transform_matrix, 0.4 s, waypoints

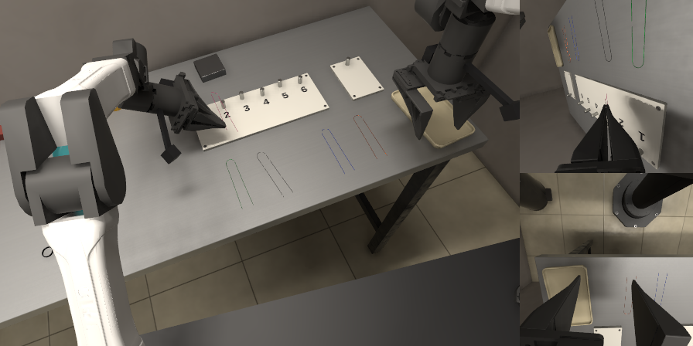R 367 -269 105, -7 3 -100, -4 100 3, 75. L 521 114 60, 10 -79 -61, -8 60 -80, 1. Camera 57 104 627, 50 -7 -86, -23 -97 -6
right matrix: -0.997 -0.044 -0.069 0.367 -0.046 0.999 0.028 -0.269 0.068 0.031 -0.997 0.105; gripper: 0.075
left matrix: -0.992 -0.083 0.100 0.521 -0.130 0.600 -0.789 0.114 0.006 -0.795 -0.606 0.060; gripper: 0.001

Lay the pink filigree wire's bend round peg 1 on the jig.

right matrix: -0.997 -0.043 -0.069 0.367 -0.045 0.999 0.028 -0.270 0.068 0.031 -0.997 0.105
left matrix: -0.992 -0.074 0.106 0.521 -0.129 0.569 -0.812 0.110 0.000 -0.819 -0.573 0.053; gripper: 0.000
